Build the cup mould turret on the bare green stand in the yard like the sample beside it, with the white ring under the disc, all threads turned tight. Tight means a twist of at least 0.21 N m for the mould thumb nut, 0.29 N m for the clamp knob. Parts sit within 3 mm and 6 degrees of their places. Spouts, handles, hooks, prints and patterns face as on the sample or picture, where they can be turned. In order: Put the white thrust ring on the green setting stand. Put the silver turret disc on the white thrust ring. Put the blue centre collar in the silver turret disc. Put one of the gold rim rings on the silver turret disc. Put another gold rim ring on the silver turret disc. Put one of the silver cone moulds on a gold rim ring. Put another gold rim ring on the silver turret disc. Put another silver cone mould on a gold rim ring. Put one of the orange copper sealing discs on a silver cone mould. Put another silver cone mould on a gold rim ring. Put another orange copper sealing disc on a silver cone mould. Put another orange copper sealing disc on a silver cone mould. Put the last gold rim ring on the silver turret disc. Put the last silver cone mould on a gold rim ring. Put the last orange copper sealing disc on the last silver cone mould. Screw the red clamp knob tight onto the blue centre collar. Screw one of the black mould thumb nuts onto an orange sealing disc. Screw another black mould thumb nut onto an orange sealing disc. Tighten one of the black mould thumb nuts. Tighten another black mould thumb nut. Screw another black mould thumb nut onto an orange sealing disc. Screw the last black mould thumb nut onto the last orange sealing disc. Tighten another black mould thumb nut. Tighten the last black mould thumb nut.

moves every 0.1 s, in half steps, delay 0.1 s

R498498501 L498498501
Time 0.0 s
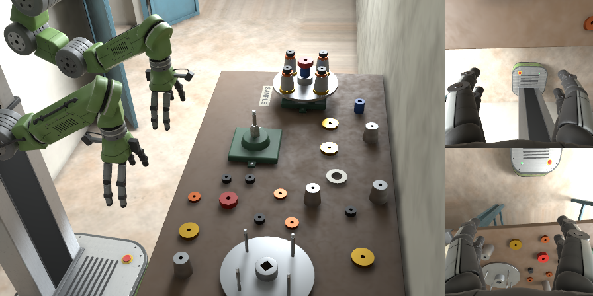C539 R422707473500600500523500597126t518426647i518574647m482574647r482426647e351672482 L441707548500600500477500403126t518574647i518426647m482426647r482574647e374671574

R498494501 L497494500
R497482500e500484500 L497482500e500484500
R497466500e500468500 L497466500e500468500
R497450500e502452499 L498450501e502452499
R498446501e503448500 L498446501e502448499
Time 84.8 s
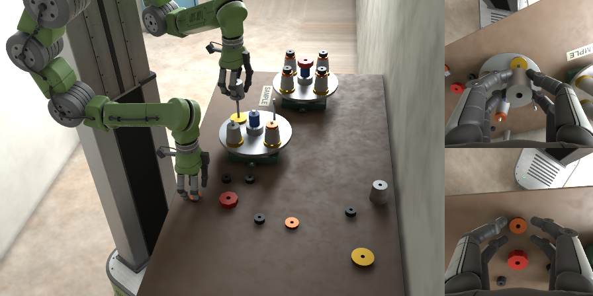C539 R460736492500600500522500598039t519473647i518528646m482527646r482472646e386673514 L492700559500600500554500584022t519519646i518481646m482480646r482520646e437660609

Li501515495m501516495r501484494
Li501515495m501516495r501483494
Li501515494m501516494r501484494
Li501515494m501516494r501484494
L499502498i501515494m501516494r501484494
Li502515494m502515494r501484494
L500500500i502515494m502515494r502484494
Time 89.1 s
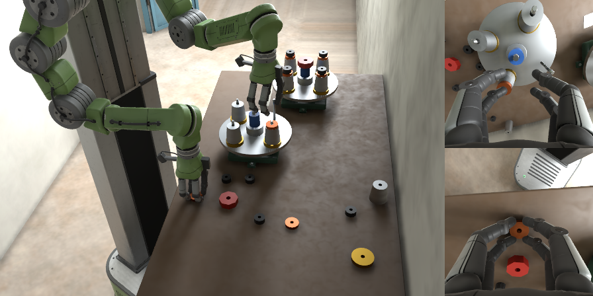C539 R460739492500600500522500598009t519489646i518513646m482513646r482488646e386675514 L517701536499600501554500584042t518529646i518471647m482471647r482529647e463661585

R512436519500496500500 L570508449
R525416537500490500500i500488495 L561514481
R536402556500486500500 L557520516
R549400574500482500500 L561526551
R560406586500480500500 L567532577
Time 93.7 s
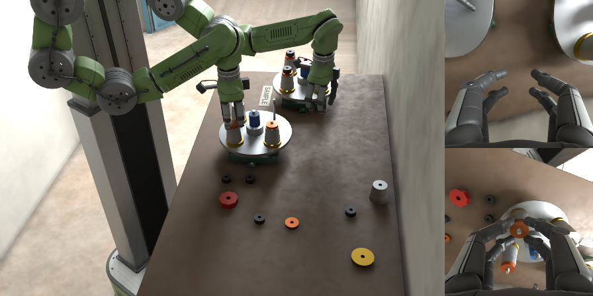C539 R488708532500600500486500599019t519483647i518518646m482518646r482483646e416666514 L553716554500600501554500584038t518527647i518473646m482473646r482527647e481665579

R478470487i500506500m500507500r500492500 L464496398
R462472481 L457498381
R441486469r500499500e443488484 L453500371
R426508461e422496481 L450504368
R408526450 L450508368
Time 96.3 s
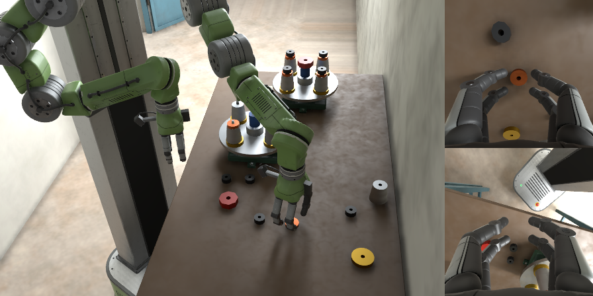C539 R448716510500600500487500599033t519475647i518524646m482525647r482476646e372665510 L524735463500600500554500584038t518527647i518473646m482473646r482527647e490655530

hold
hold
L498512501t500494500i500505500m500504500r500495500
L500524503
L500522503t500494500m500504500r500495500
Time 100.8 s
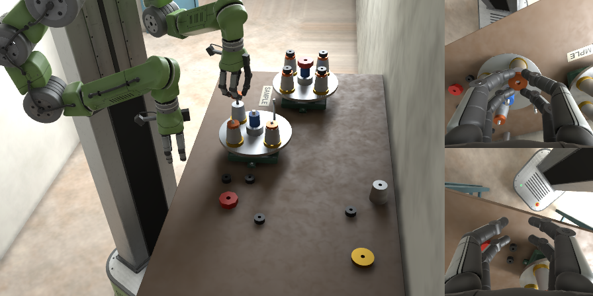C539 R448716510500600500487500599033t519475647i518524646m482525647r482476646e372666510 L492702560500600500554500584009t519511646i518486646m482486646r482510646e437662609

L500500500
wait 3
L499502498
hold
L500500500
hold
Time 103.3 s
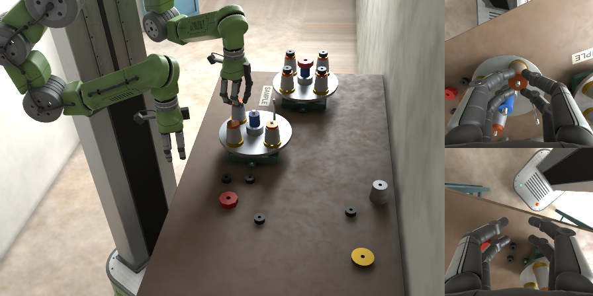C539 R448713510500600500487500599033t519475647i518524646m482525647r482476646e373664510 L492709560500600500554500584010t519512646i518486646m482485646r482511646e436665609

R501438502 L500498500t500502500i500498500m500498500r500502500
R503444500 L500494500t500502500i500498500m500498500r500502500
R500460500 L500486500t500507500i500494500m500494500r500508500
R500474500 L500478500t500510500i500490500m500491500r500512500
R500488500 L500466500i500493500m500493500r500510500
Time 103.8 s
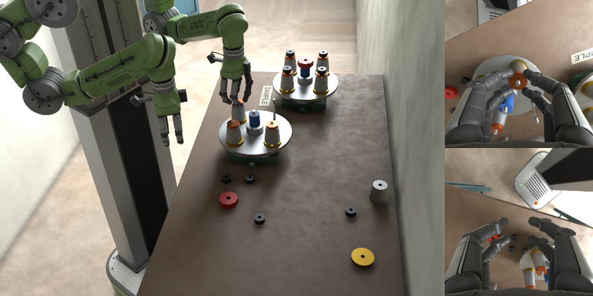C539 R448700510500600500487500599033t519475647i518524646m482525647r482476646e374659510 L492707560500600500553500585020t519517646i518481646m482481646r482516646e437664609

L500458500500502500500m500497500
L500464500t500502500
L500476500
L500488500m500500501
hold
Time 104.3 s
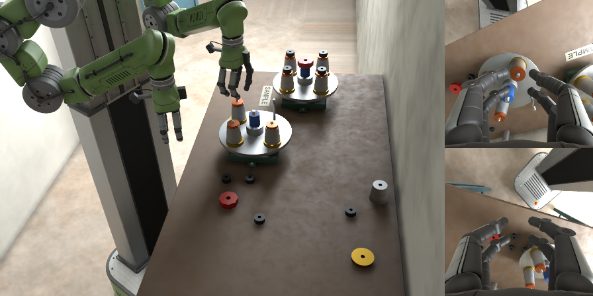C539 R448699510500600500487500599033t519475647i518524646m482525647r482476646e375658510 L492699560500600500554500584033t519524646i518475646m482476646r482524646e437660608

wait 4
R500500497
hold
hold
hold
B501499503
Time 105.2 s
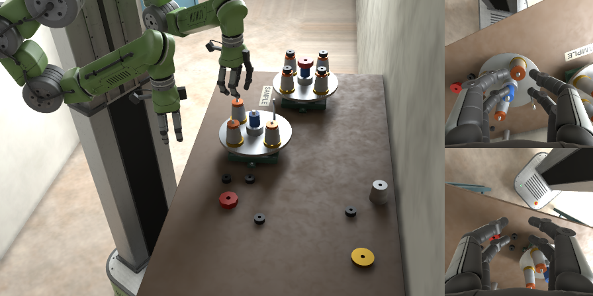C539 R448699510500600500487500599033t519475647i518524646m482525647r482476646e375658510 L492699560500600500554500584033t519524646i518475646m482475647r482524646e437660608

B502497510
B505494522
B508491535
B510489546
B512486556
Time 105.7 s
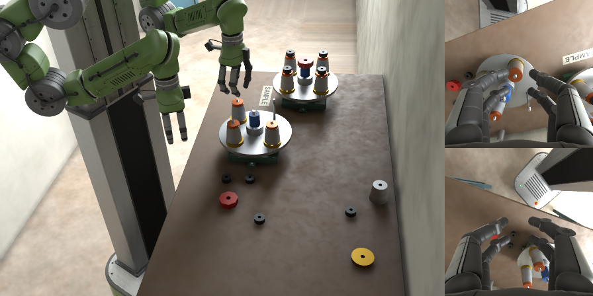C539 R453699509500600500478500598033t519475647i518524646m482525647r482476646e380658502 L492699563500600500546500589033t519524646i518475646m482475647r482524646e433660606

B515484564
B517482572
B518481578
B518480582
B519479583
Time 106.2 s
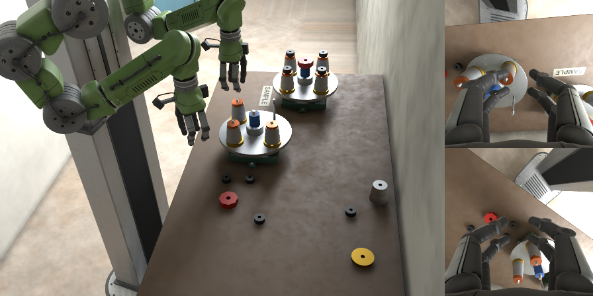C539 R466699507500600500454500589033t519475647i518524646m482525647r482476646e397658482 L490699569500600500522500598033t519524646i518475646m482475647r482524646e422660596

B519480582
B519480581
B518481577
B516482572
L501500502 B514484564
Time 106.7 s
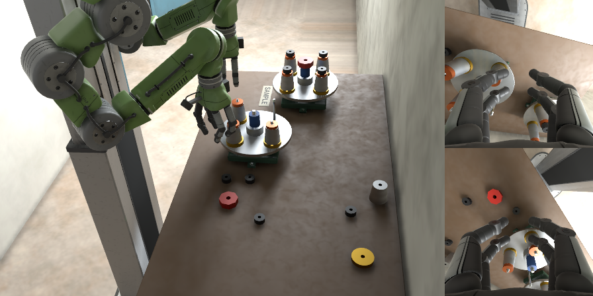C539 R480699509500600500431500572033t519475647i518524646m482525647r482476646e421658466 L486699575500600500494500600033t519524646i518475646m482475647r482524646e414660583

B512486556
B510489545
B508492534
B505494522
B502497511
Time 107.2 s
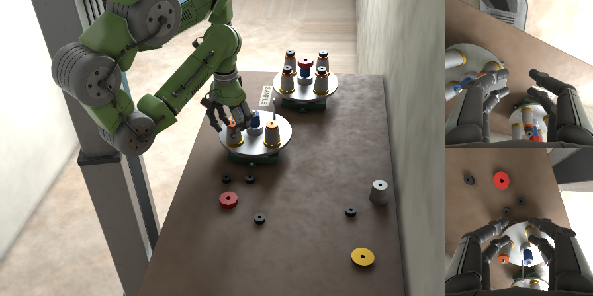C539 R488699512500600500421500561033t519475647i518524646m482525647r482476646e435658461 L484699579500600500479500598033t519524646i518475646m482475647r482524646e411660575

hold
hold
hold
hold
hold
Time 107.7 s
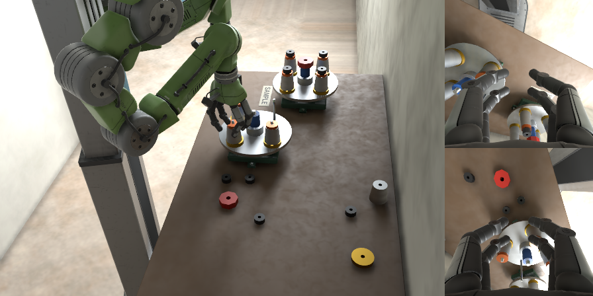C539 R487699513500600500421500561033t519475647i518524646m482525647r482476646e436658461 L483699579500600500479500598033t519524646i518475646m482475647r482524646e410660575

hold
R513500494t500495500i500506500m500505500r500495500
R528498489t500489500i500511500m500511500r500489500
R551496479t500489500i500512500m500511500r500489500
R574494469i500508500r500492500
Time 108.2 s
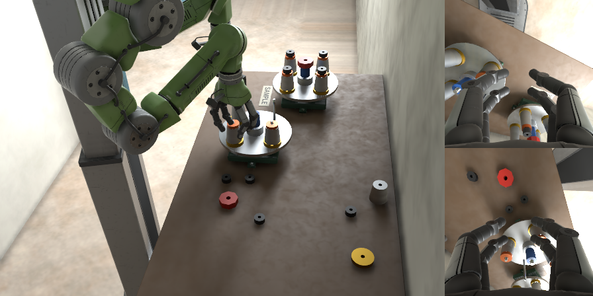C539 R493699510500600500421500561051t519466647i518533646m482533647r482467646e436658464 L483699579500600500479500598033t519524646i518475646m482475647r482524646e410660575

R600496460
R619498454
R630502447
R630504445
R624508444
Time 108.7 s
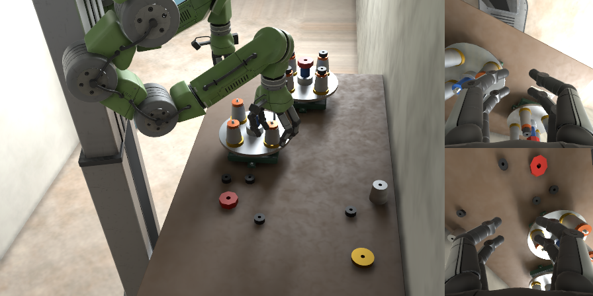C539 R522699499499600500421499561057t519464647i518536646m482536647r482464646e452657478 L483699579500600500479500598033t519524646i518475646m482475647r482524646e410660575

R613510441
R588514425
R565518408
R550524390
R543530377
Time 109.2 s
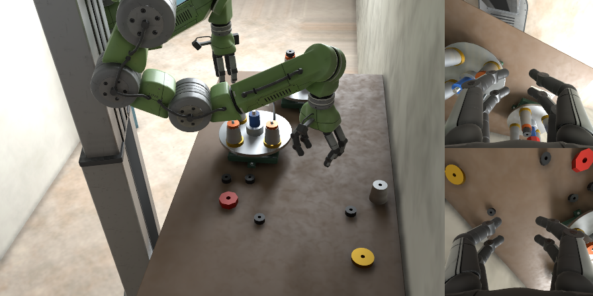C539 R544703478499600501421499561057t519464647i518536646m482536647r482464646e469658478 L484699579500600500479500598033t519524646i518475646m482475647r482524646e410660575

R542538372
R542546375
R542556378e549506462
R540566382
R537574393
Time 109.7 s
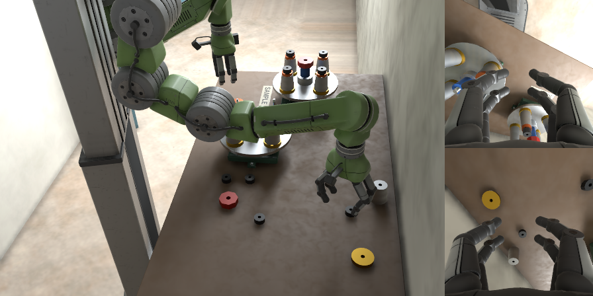C539 R555716447499600501421499561057t519464647i518536646m482536647r482464646e482659469 L484699579500600500479500598033t519524646i518475646m482475647r482524646e410660575

R530580407
R523576432
R513568457
R507548481
R500532494
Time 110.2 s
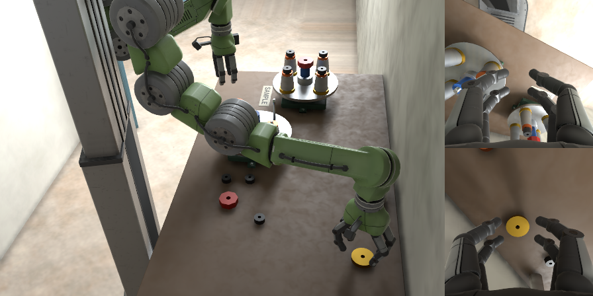C539 R560734431499600501421499561057t519464647i518536646m482536647r482464646e491662461 L484699579500600500479500598033t519524646i518475646m482475647r482524646e410660575

R500514500
hold
hold
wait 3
R497496503
hold
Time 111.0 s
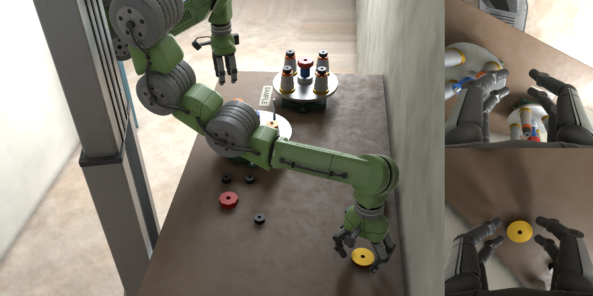C539 R560736430500600500421500561057t519464647i518536646m482536647r482464646e490662462 L484699579500600500479500598033t519524646i518475646m482475647r482524646e411660575

hold
hold
R501500507
R505502514
R506510516
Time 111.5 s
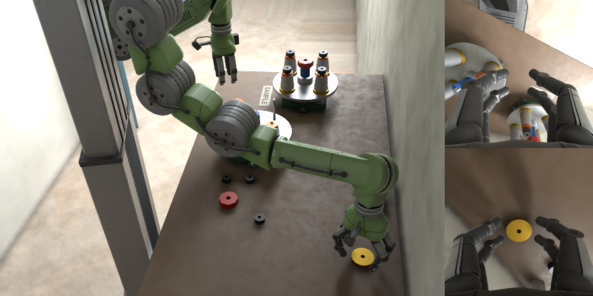C539 R561736432500600500421500561057t519464647i518536646m482536647r482464646e491663462 L484699579500600500479500598033t519524646i518475646m482475647r482524646e411660575

R505518512
R502520506
R498514501
R497506500
hold
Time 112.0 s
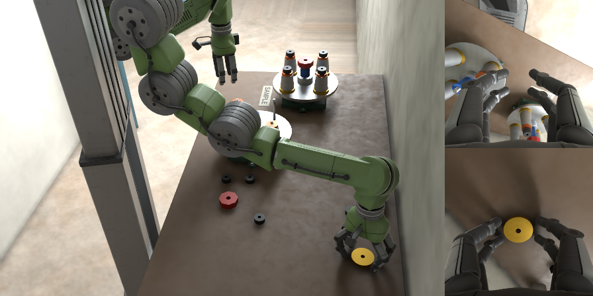C539 R562740433500600500421500561057t519464647i518536646m482536646r482464646e492663462 L484699579500600500479500598033t519524646i518475646m482475647r482524646e411660575

hold
Rt500505500i500495500m500495500r500505500
R498502501500498500500
Rt500505500
R498502501500500500500t500505500i500495500m500495500r500505500
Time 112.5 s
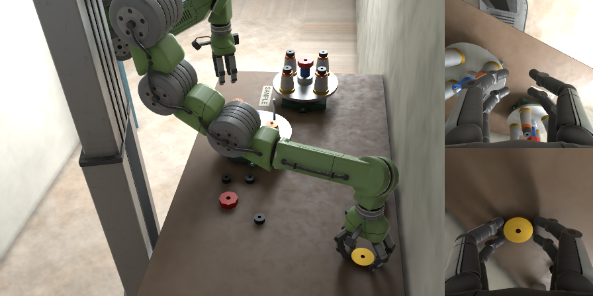C539 R562740433500600500420500560049t519468647i518533646m482533646r482467646e492663462 L483699579500600500479500598033t519524646i518475646m482475647r482524646e411660575

Rt500505500i500495500m500495500r500505500
Rt500505500m500495500r500505500
Rt500505500i500495500m500495500r500505500
Rt499500500i500495500m500495500r500505500
Rt500498500m500495500r500505500
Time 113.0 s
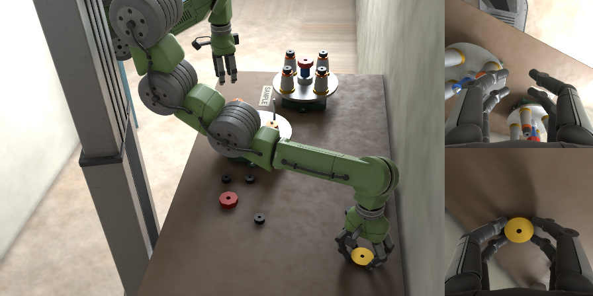C539 R562740433500600500420500561037t519474647i518528646m482528647r482473646e492663462 L483699579500600500479500598033t519524646i518475646m482475647r482524646e411660575

Ri500495500m500495500r500505500
Rt500499500m500495500r500505500
Rt500501500i500499500m500499500r500501500
R497502500t500506499i500494498m500493498r500507498
R497500500t500510497i500487496m500487496r500514496
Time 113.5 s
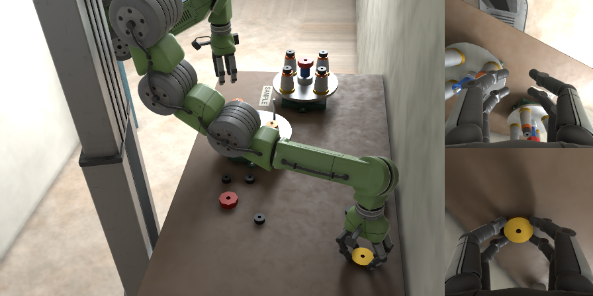C539 R562740433500600500420500561036t519473647i518525646m482526647r482474647e492663462 L483699579500600500479500598033t519524646i518475646m482475647r482524646e411660575

R497490503t500512496i500483494m500483494r500518494
R497474508i500484495
R493448522t500510497
R485428540500502500500m500484495
R474416568
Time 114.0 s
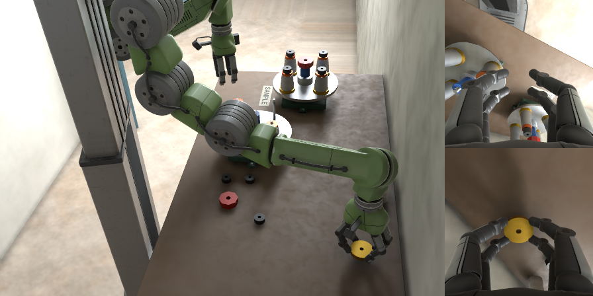C539 R560731437500600500421500561033t519475646i518524646m482524646r482476646e488663465 L484699579500600501479499598033t519524646i518475646m482475647r482524646e410660575

R467414593500502500500
R462422608
R460430618501502502500
R458440622501502502500
R458448625501502502500e454486532
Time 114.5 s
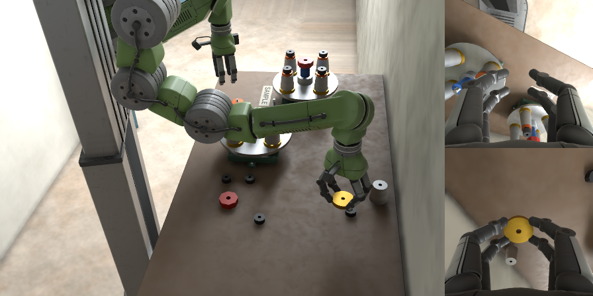C539 R551713464501600499422501562033t519475646i518524646m482524646r482476646e475661475 L483699579500600500479500598033t519524646i518475646m482475647r482524646e411660575

R455458627501504502500
R455462630
R455470630501502502500
R455472630501502502500
R453478632
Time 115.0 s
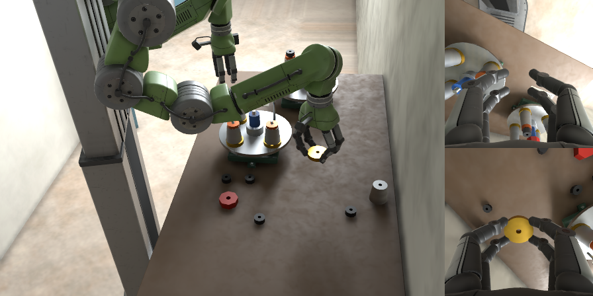C539 R540704496501600499423501564033t519475646i518524646m482524646r482476646e466659481 L483699579500600500479500598033t519524646i518475646m482475647r482524646e410660575

R453480634503502500500
R453480634503504500500
R455480633
R455482633
R453482632503502503500
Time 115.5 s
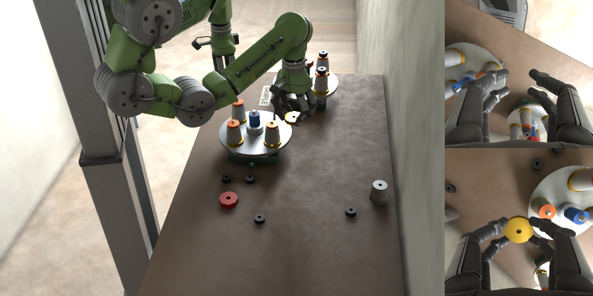C539 R528700529501600499425501566033t519475646i518524646m482524646r482476646e467659488 L483699579500600500479500598033t519524646i518475646m482475647r482524646e410660575

R457482623e520488547 Le500502500
R462486608503502500500e517490546
R469500583e512500538
R478516560503502500500
R487522533
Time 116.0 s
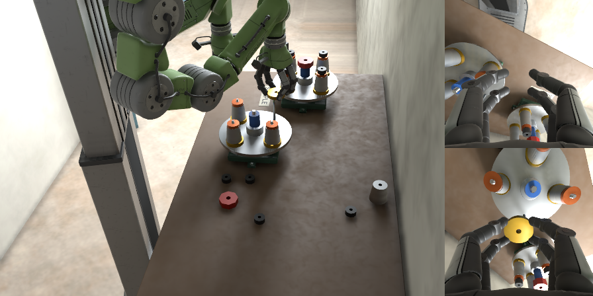C539 R520699554500600499426501567033t519475646i518524646m482524646r482476646e471658499 L483699579500600500479500598033t519524646i518475646m482475647r482524646e411660575

R493520514
R498510504
hold
R499498498
hold
hold
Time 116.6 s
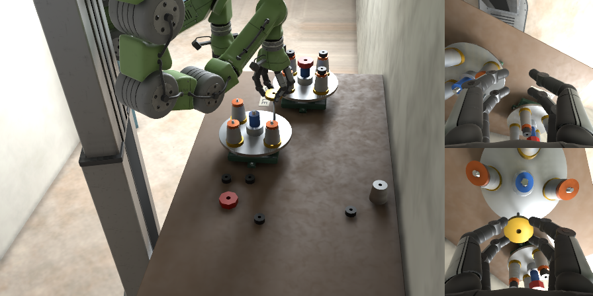C539 R519702556500600500426500567033t519475646i518524646m482524646r482476646e471660499 L483699579500600500479500598033t519524646i518475646m482475647r482524646e411660575

hold
hold
R499500496
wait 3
R500504497
R499510496
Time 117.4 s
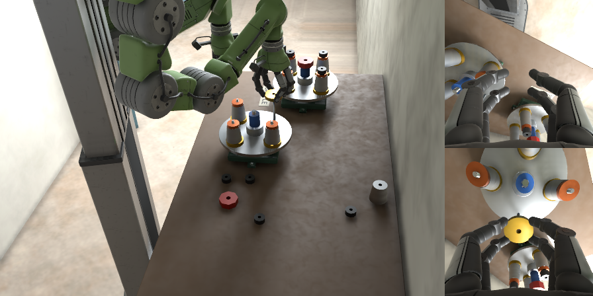C539 R519702556500600500426500567033t519475646i518524646m482524646r482476646e471661499 L483699579500600500479500598033t519524646i518475646m482475647r482524646e411660575

R499514496
R500516497
R500522497
R499530498
R499546498
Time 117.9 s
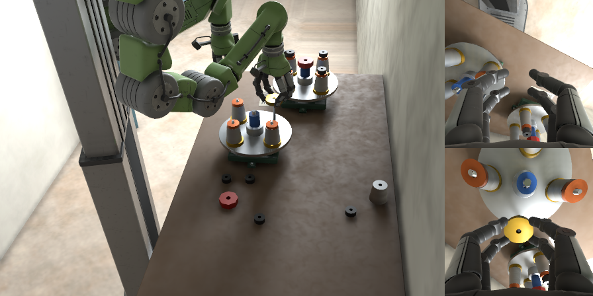C539 R519707556500600500426500567033t519475646i518524646m482524646r482476646e470663498 L483699579500600500479500598033t519524646i518475646m482475647r482524646e411660575

R499562498
R499562498
R499556498
R499540498
R499524498
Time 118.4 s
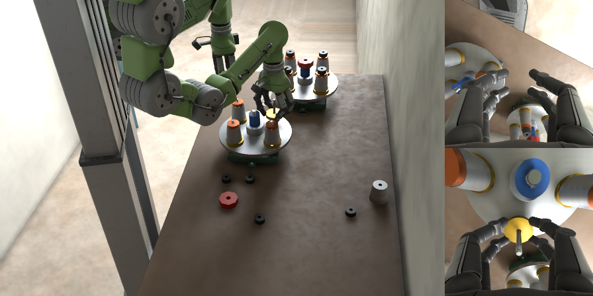C539 R519722555500600500426500567033t519475646i518524646m482524646r482476646e469669497 L484699579500600500479500598033t519524646i518475646m482475647r482524646e411660575

R499510498
hold
hold
Rt499507498i501488497m501488497r501512497
R499500498500498500500t500502499i500496499m500496499r500504499
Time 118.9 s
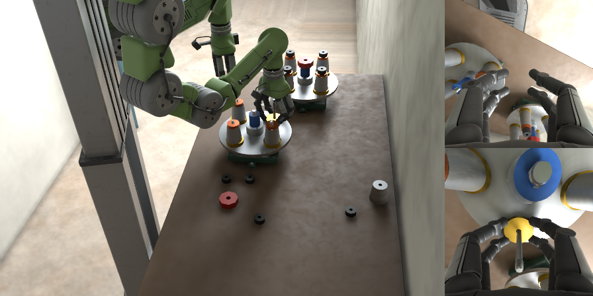C539 R519724556500600500426500567033t519475646i518524646m482524646r482476646e469670497 L483699579500600500479500598033t519524646i518475646m482475647r482524646e411660575

Rt500499500i500501500m500501500r500499500
R499498498t500499500i500501500m500501500r500499500
Rt500498500i500502500m500502500r500498500
R499494498t500498500i500502500m500502500r500498500
R499482498t500494500i500507500m500506500r500494500
R499468498m500506500r500494500
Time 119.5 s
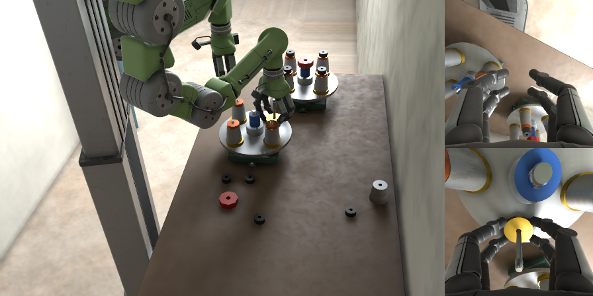C539 R519723555500600500425500567039t519472646i518527646m482527646r482473646e469669497 L483699579500600500479500598033t519524646i518475646m482475647r482524646e411660575

R499446498
R499426498i500503500
R503420495
R509426486498502501500m500501500
R522448470498508501500r500499500
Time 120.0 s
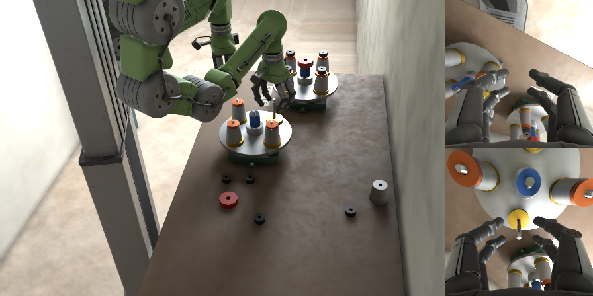C539 R520708555500600501425500567050t519467646i518533646m482533646r482467646e471663498 L483699579500600500479500598033t519524646i518475646m482475647r482524646e411660575

R538472453498514501500
R557500431500520500500
R572518413500524500500
R580528400500526500500
R583530398499528498500
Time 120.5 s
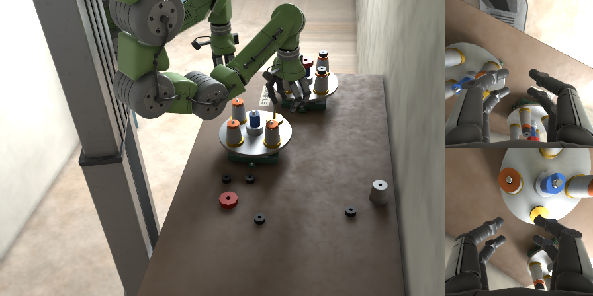C539 R533705539499600501437499577050t519467646i518533646m482533646r482467646e475663493 L483699579500600500479500598033t519524646i518475646m482475647r482524646e411660575

R585530396499528498500
R585530396499528498500e535502480
R585530396499528498500e542498479
R585532396499528498500
R586532395499528498500
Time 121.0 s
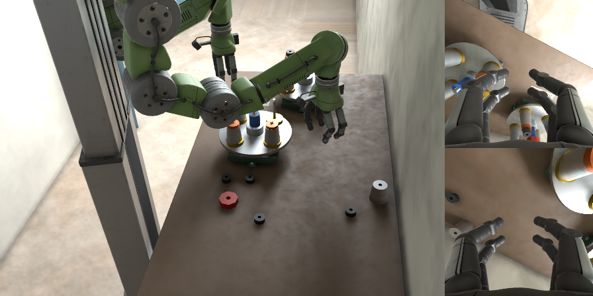C539 R555713513499600501458499591050t519467646i518533646m482533646r482467646e485664488 L484699579500600500479500598033t519524646i518475646m482475647r482524646e411660575

R585530396499530498500
R582528399499528498500
R577526406497526497500
R563526423499522496500
R546528443500516497500
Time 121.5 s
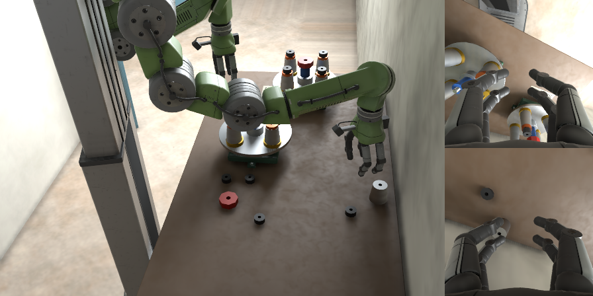C539 R576721488499600500480500598050t519467646i518533646m482533646r482467646e501661481 L484699579500600500479500598033t519524646i518475646m482475647r482524646e411660575

R525526468499510498500
R511518485
R502510496
R500502500
hold
